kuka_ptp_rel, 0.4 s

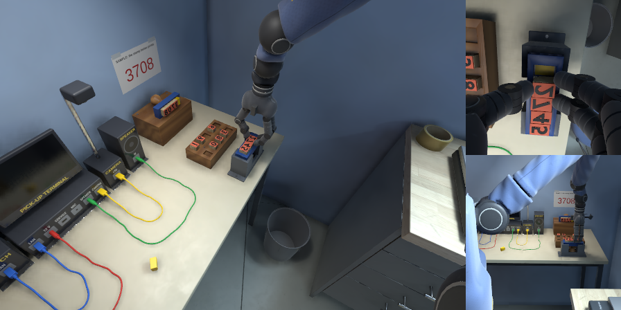R joints -3 131 -35 118 -37 20 -56, 451 -732 119, 3 0 -100, -99 14 -2, 22, tips 0 -23 176, 15 21 178, -15 22 178. Torso joints 613. Base. Camera 344 -139 665, 19 -65 -74, -94 -34 6

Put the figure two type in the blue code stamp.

PTP_REL {A1 0.41, A2 0.39, A3 -0.09, A4 0.04, A5 -0.13, A6 0.47, A7 -0.06}
GRIP(27.5)
SET_thumb({thumb_x 0.0, thumb_y -9.1, thumb_z 2.1})
SET_index({index_x 0.0, index_y 7.9, index_z 1.6})
SET_middle({middle_x 0.0, middle_y 8.8, middle_z 1.7})
